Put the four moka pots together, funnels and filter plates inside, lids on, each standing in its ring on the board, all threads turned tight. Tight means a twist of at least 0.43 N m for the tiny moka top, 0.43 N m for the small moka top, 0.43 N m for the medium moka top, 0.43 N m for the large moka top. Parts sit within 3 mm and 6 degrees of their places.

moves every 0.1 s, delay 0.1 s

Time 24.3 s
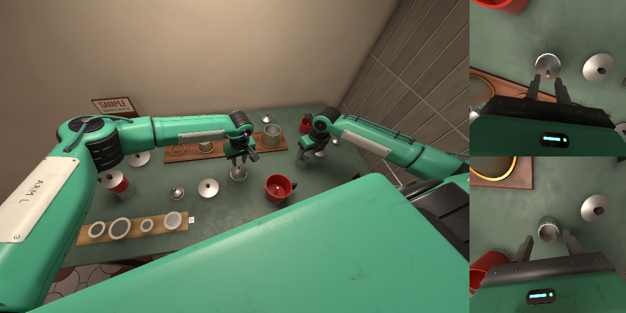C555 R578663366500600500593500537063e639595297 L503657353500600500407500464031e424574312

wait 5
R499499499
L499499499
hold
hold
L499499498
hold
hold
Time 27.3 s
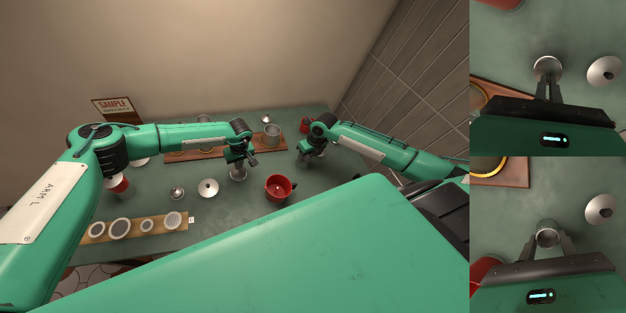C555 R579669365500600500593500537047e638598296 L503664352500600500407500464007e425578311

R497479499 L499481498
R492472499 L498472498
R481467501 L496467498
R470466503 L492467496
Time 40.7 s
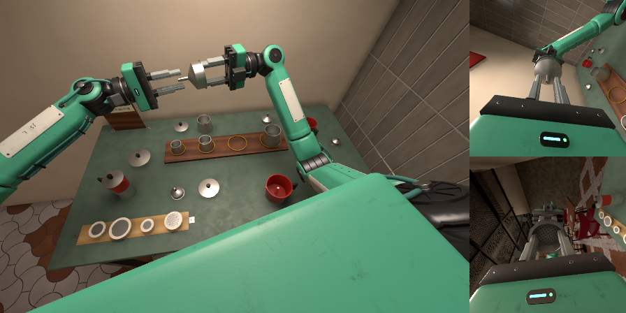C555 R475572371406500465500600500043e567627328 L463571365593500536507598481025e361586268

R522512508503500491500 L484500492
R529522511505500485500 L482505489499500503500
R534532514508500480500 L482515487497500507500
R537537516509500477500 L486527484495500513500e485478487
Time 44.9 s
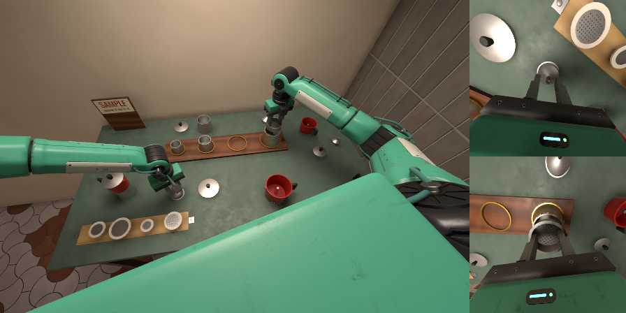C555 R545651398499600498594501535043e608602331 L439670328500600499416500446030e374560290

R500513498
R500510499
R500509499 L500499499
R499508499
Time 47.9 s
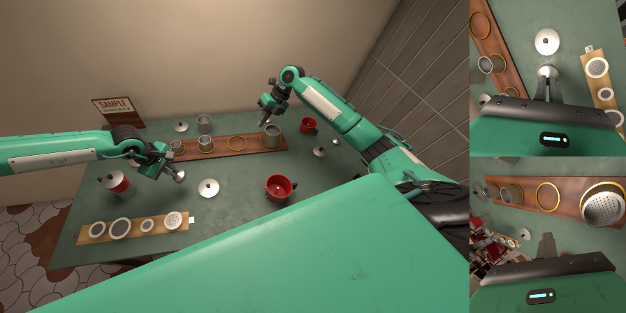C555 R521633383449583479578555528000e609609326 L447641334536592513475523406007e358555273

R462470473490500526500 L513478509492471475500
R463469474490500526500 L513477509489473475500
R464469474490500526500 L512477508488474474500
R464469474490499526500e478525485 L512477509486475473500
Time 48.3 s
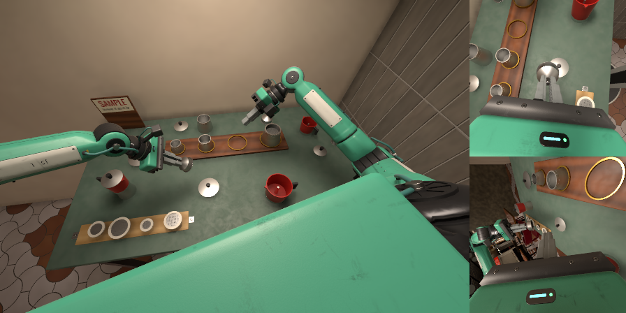C555 R504618372421553469551584518000e604619320 L453630339560577522525508404007e354561265

R465469474490499525500 L512477509484477473500
R467471476491500524500 L512476508483479472500
R471474479492500522500 L512476508481481471500
R478479484493500517500 L511476508480484471500
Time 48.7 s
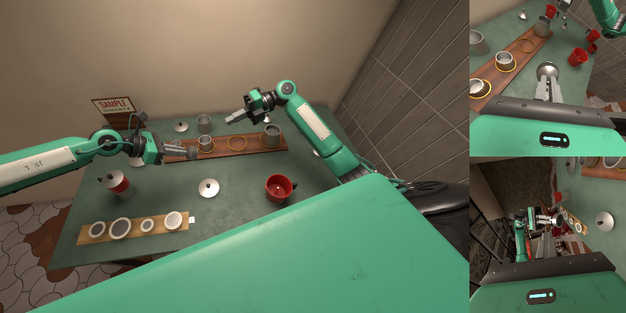C555 R489607361408517464516599505000e593631313 L458621343579554530552468421007e352571261

R485485489495500512500 L511476508479486471500
R493492493498500506500 L512475508478488471500
R498497496499500502500 L512475508478490470500
L511476507478492471500
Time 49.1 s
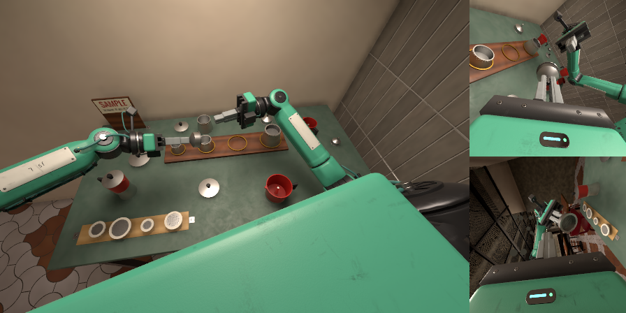C555 R484601357407501463501600499000e588635310 L463611347590527535542424451007e355585258

L509478506479495473500
R500499499 L507482505484498478500
L505488503489499485500
L503493501494500492500
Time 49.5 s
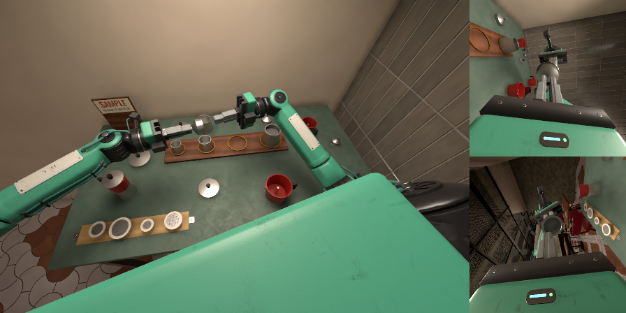C555 R483601357407500463501600498000e588635310 L466602351593503536512403478007e359596257

L502497499498500497500
hold
hold
L500499499
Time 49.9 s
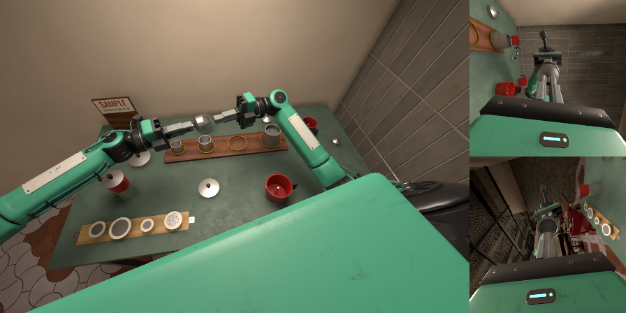C555 R483601357407500463501600498000e588635310 L467601351593500537507402482007e359597257

hold
hold
hold
R501499499
R501500499
R501500499
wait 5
R496499498500501501500
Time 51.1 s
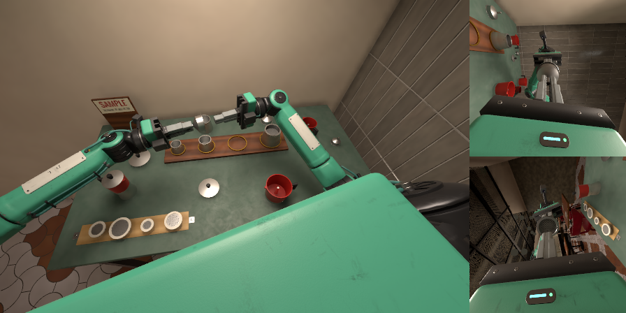C555 R484601357407500463501600498000e588635310 L467601351593500537507402482007e359596257

R491499497
R487500495500501500500
R484500495500502500500
R485499495
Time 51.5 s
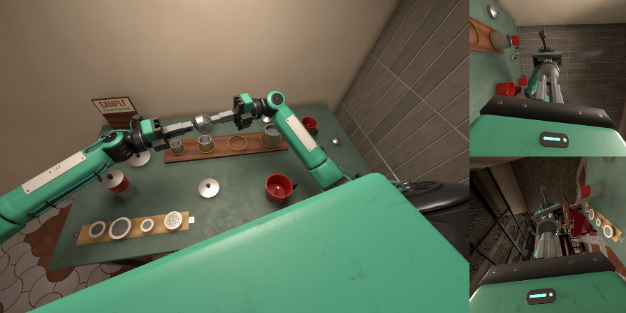C555 R479602356406500465501600498000e585637309 L467601351593500537507402482007e359596257

R488499495
R490499495
R491499495
R493499496
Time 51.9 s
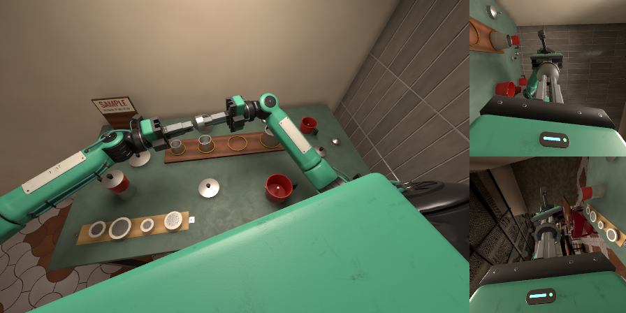C555 R474602355406499465500600498000e582637310 L467601351593500537507402482007e359596257

R496499497500500500524
R498499498
hold
hold
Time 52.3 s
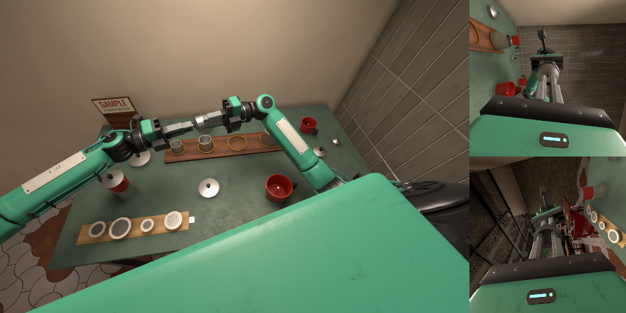C555 R472602354406500465500600498022e581637310 L467601351593500537507402482007e359596257

hold
hold
L501499499500500500518
hold
hold
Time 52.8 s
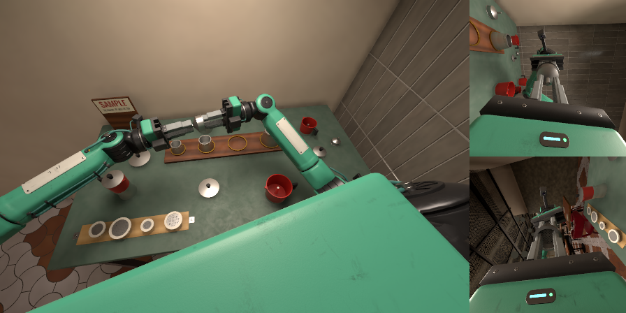C555 R472602354406500465500600498022e581637310 L467601351593500537507402482025e359596257

hold
R502499500 L498499498
R505500501501500499500 L495499497
R507503504502500496500 L490499494
R507508509503501492500 L484499491
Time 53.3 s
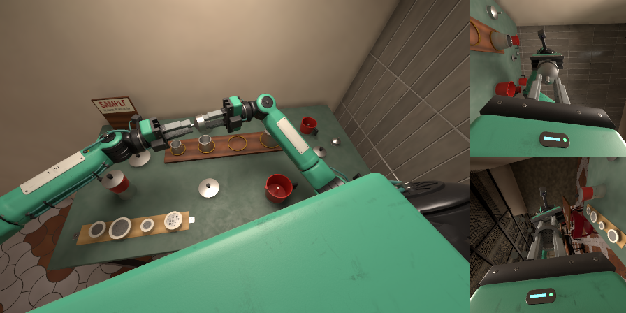C555 R473602355406501465502600499022e583636311 L465601350593500537507402482025e358596255

R503515513505500486500 L476503488498500502500
R497521516507500480500 L471510484494500505500
R493525519509500477500 L466519479489500509500
R492526519510500475500 L461527474484499514500e477456478
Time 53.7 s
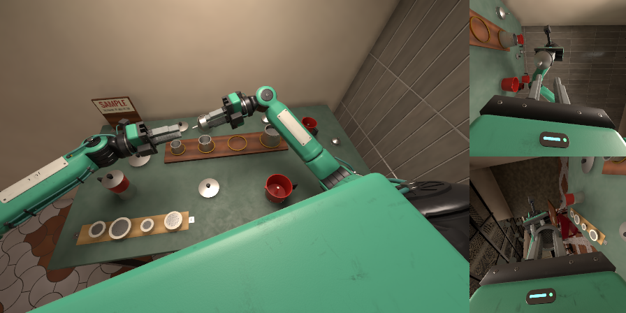C555 R473610361410526467526596507022e585628322 L454605344593508537513401488025e351588246

R493526520510501474500 L458533471481498517540e478450478
R494526520510501474500 L457536469480496518540
R494526520510500474500 L456537469479495519537
R494525520510500475500 L455536469479494520500
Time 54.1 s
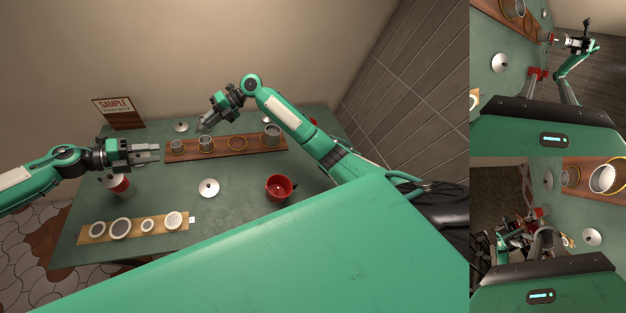C555 R470622371428564473560577520022e580616335 L435620332585540534536408518068e343568235

R494524521510500475500 L454537469480493521500
R495523521510501474500 L454537468481492521500
R495523520510501474500 L454536468481491521500
R495523520510500475500 L454536468482490521500
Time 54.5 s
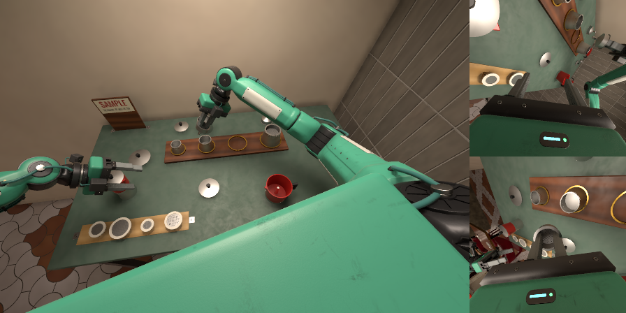C555 R468634380458590485585544529022e567607345 L415636318564572526556433548073e341556228

R496522520509500476500 L454536468484490521500e499492493
R497521518508500478500 L454536468485489521500
R498518513507500483500 L454535469486488522500
R499513508505500489500e485496500 L455533470487488522500e500515492
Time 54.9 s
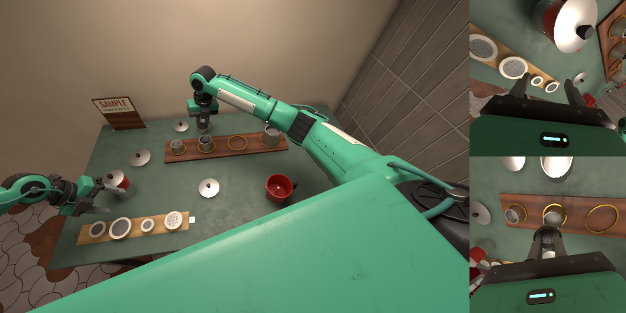C555 R466644389492600497594508533022e551600349 L394652304535593514562466571073e341553223

R501508504503500494500e486497500 L460530473489489520500e500519493
R501503501e492498499 L466527476491490518500
Re496498500 L475522483494493514500
L485517489496496509500e501512504
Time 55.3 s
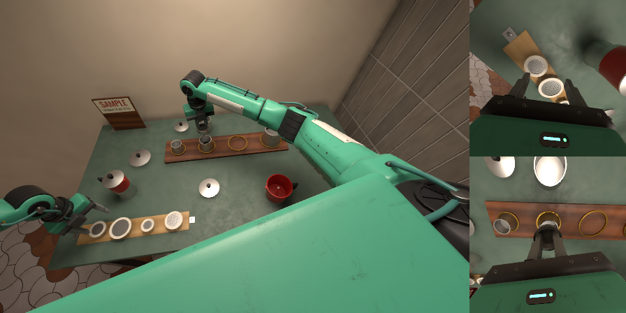C555 R466647391500600500594499533022e549599350 L377666293507600503555494583073e341559221

L492510494498498505500e501512501
L497504497e500505500
L500500499
hold
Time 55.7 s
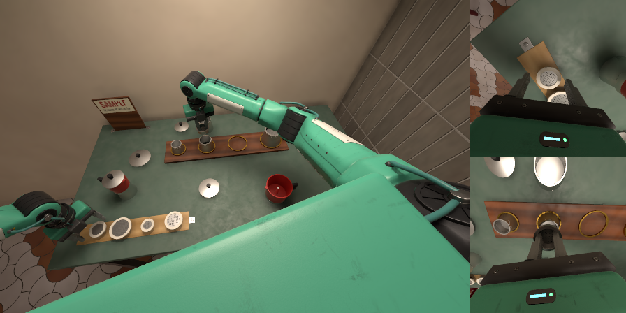C555 R466647391500600500594500533022e549599349 L373669290500600500553499585073e341561220

L502499500
hold
hold
hold
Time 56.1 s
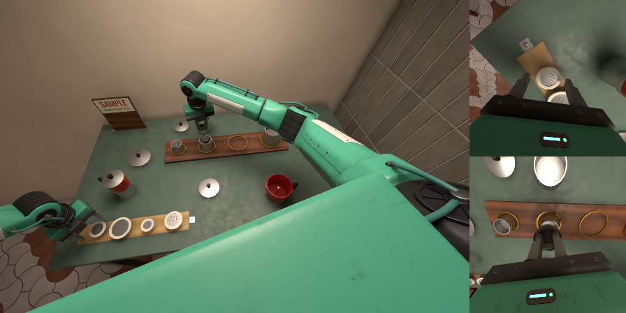C555 R466647391500600500594500533022e549599349 L373670290500600500553500585073e341561221

hold
R502499500 L502498500
hold
L502499500
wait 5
R503504496 L503503499
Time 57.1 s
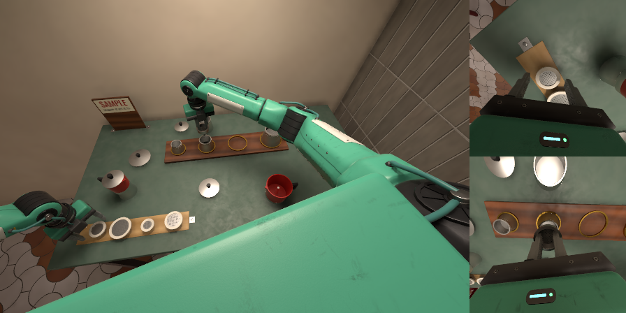C555 R466647391500600500594500533022e549599349 L373670290500600500553499585073e341561221

R504509493499500501500 L504507499
R504515492 L504508499
R503519494 L503507499
R502521496 L502504499500500501500
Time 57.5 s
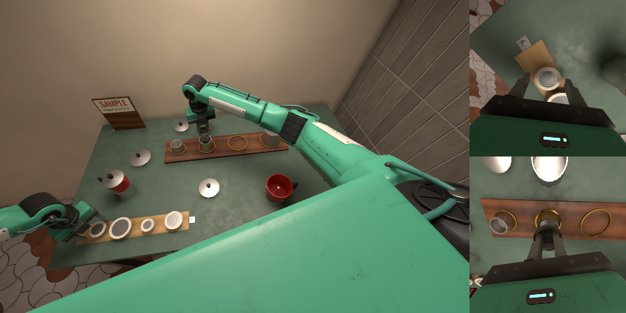C555 R467653389499600499594501533022e550603348 L374673290500600500553500585073e341563223

R501518499
R501514499
R501510499
R501508499
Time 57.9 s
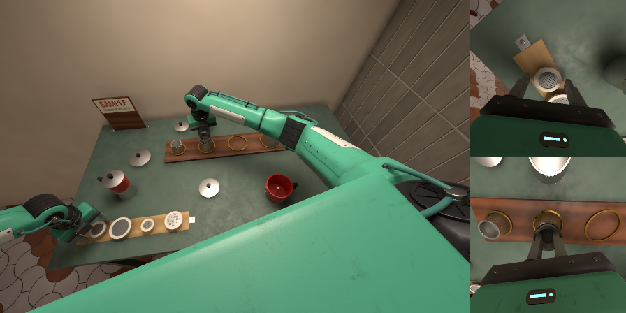C555 R467660388499600499594501533022e550605346 L375674290500600500553500585073e341563223

R501508499
R501507499
R501504500
hold
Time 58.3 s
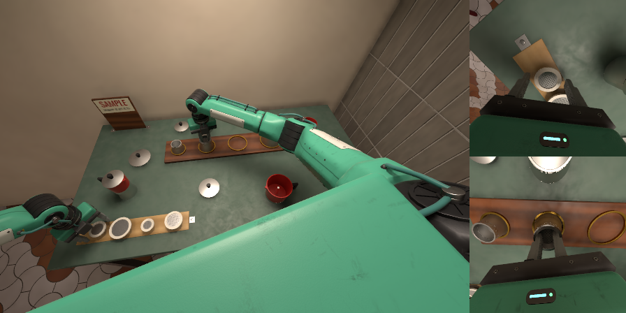C555 R467664388499600499594501533022e549606345 L375674290500600500553500585073e341563223

hold
R502500499500500500490 L501499500500500500473
R502500499500500500490
R501500499500500500490
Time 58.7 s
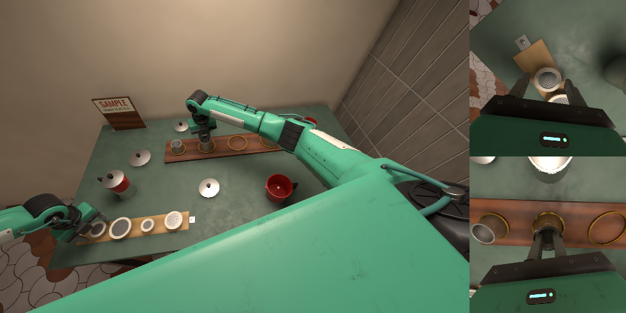C555 R467664388499600500594501533012e549606345 L375674290500600500553500585056e341563223

hold
R501498499
R502496499 L501494499
R502493499 L501486499
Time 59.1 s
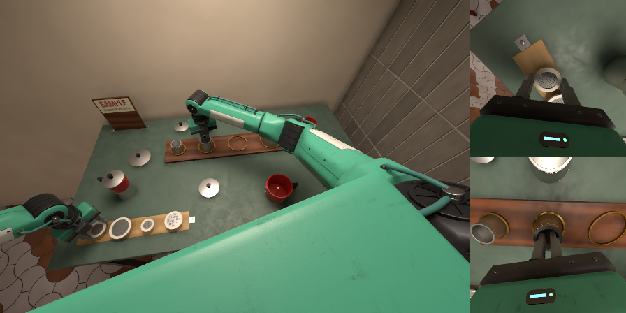C555 R467664388499600500594501533011e550606345 L375673290500600500553500585055e341563223

R501488499 L502473499
R501483500 L502461499
R502480500 L501449498
R502481499 L501442499e499483482
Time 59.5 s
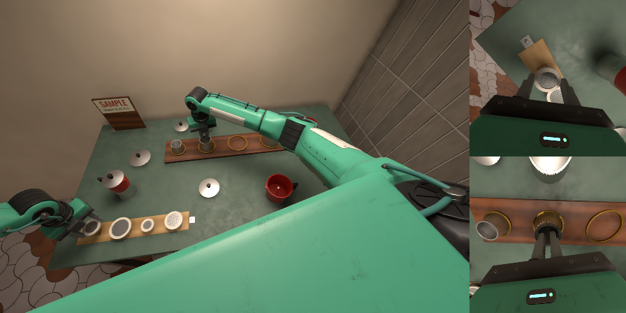C555 R467659388499600500594501533011e550604347 L375660290500600501553500585055e341558215

R502485499 L501443499e499484485
R502490500 L501450499e501488487
R501495500 L501465499
L501478500
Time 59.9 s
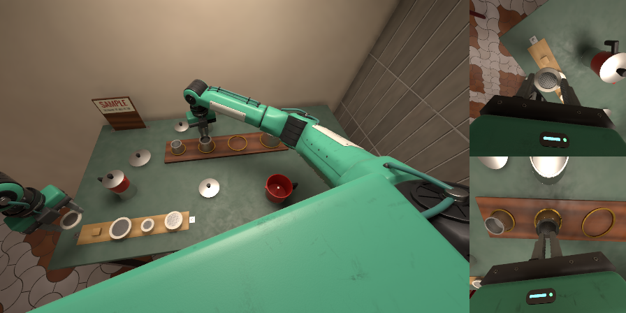C555 R467653389499600500594501533011e550603348 L374637290500600501553499585055e341553208

L501489500
hold
hold
B501499500
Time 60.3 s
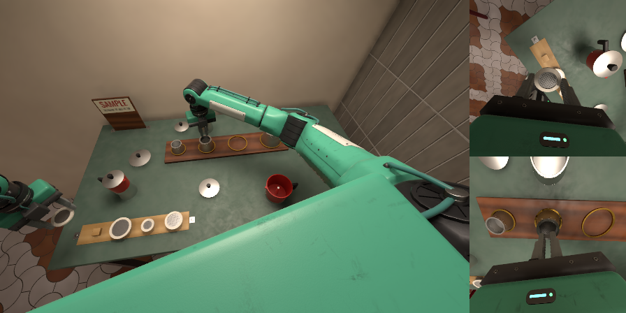C555 R467653388499600499594501533011e550603347 L375633290500600500553500585055e341553207

B507494500
B519485500
R503501502500500500500 B530476499
B535472499
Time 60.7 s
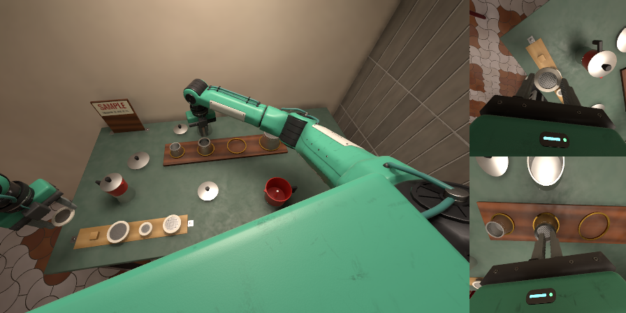C554 R467653390500600500594500533011e551603350 L375634292500600501553499585055e342553211

B535472499
B530476499
B519485499
hold
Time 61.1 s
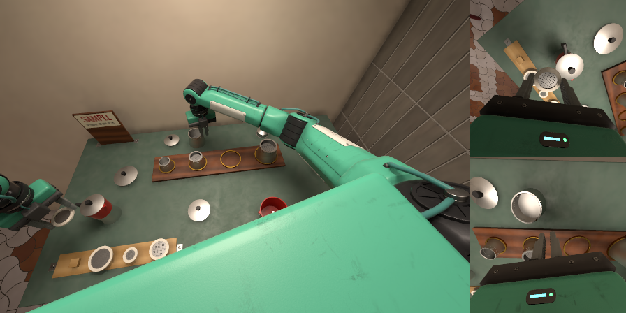C555 R466654387499600499594501533011e550603345 L374633289500600499553501585055e340552204

hold
hold
R500500501
hold
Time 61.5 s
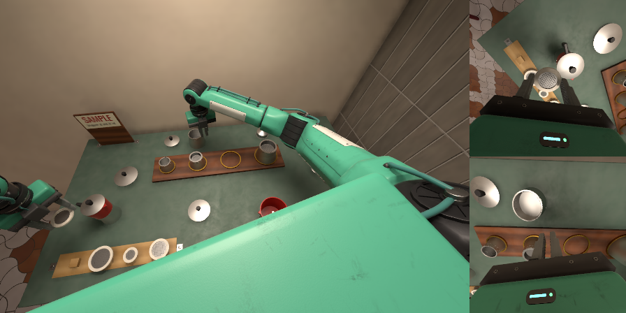C555 R467653389500600500594500533011e551603349 L375634291500600501553499585055e341553208

hold
hold
hold
hold
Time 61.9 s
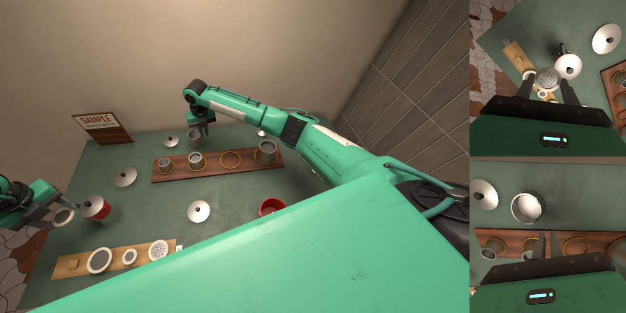C555 R467653388500600500594500533011e550603347 L374634290500600500553500585055e341553207

hold
R497501503
R492501506
R484502510
